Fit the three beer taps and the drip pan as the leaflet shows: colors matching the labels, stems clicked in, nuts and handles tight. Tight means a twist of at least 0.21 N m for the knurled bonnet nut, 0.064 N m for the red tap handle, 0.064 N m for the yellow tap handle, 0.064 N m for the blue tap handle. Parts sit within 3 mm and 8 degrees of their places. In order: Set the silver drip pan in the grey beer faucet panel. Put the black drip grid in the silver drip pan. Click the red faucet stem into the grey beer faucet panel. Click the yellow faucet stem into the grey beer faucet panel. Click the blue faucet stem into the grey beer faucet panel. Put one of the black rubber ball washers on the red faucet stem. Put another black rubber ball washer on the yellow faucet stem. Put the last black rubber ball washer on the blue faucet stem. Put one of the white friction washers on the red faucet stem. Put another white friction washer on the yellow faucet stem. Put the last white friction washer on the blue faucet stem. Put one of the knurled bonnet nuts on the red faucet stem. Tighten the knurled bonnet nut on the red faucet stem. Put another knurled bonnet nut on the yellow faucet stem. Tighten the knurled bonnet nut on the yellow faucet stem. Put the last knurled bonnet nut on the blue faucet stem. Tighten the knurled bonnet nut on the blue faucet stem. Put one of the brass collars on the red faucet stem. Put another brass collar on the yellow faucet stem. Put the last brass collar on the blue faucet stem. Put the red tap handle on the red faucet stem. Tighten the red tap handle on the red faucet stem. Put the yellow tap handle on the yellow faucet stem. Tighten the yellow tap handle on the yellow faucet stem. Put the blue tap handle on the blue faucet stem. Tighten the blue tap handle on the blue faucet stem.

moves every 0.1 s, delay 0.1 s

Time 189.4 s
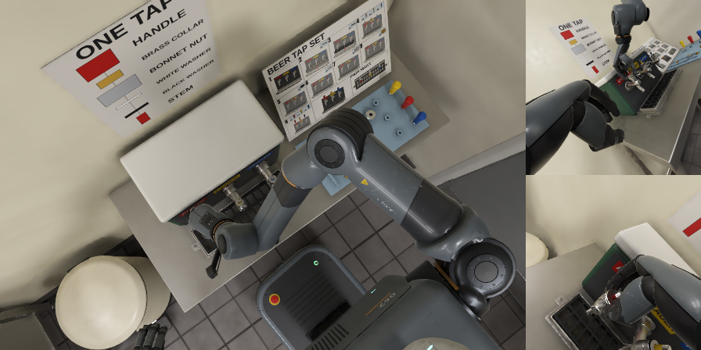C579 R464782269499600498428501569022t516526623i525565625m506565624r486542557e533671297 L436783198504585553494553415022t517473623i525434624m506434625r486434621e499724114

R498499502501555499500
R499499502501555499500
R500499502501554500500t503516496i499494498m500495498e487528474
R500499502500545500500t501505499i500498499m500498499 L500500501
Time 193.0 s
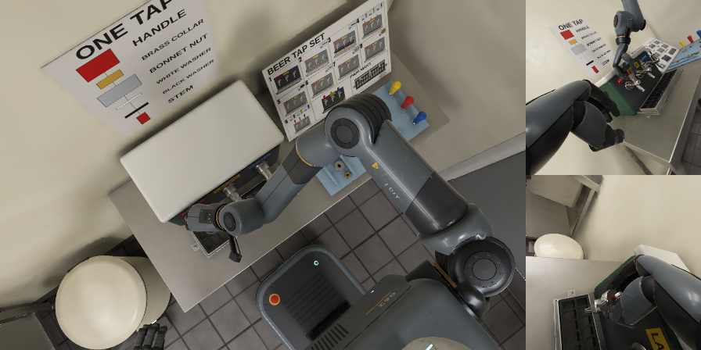C579 R463782270500600499403500524021t514526623i525564624m506563624r487540562e541672305 L435783198505585553494553415022t517473623i525434624m506434625r486434621e498724114

R499499501501556500500
R499498500501556500500
R499499500501556500500t507534487m500485493r500501498e486535481
R499499500501550500500
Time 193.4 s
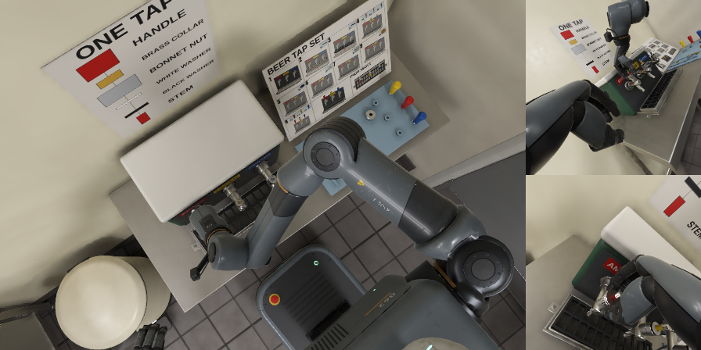C579 R464782270500600499452501588021t514526623i525564624m506563624r487540559e532678296 L436783198504585553494553415022t517473623i525434624m506434625r486434621e499724114

R500499500500539499500
R500499500500531500500t508534487i499484494r500501499
R500499500501529500500
R500499500500529500500e493512484
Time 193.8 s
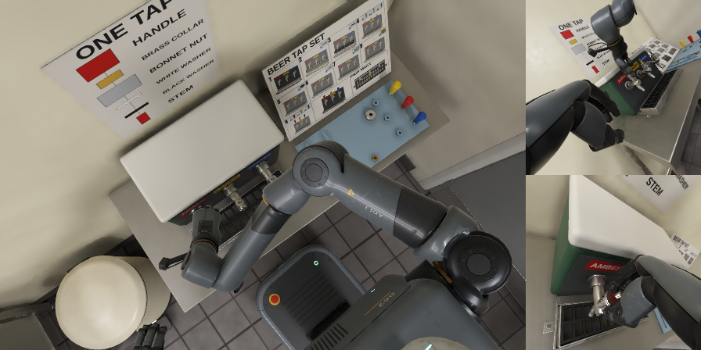C579 R464782270500600500507500600021t513526623i525564624m506563624r487542557e529689290 L435783198505585553494553415022t517473623i525434624m506434625r486434621e498724114

R500499500500529500500t510534487r500501499
R501499500500522500500 L501500501
R501499500500511500500t513534487m500483492
hold
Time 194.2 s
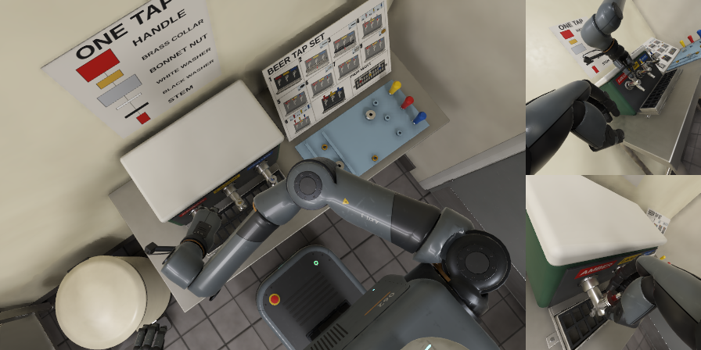C579 R464782270500600500540500592021t512526623i525563624m506563625r486543556e526695284 L435783199505585553494553415022t517473623i525434624m506434625r486434621e499724114

hold
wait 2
Rt507518496i499492498m500491497
Rt499500500i500499500m500499500
Rt500499500i500501500m500501500 L500499499
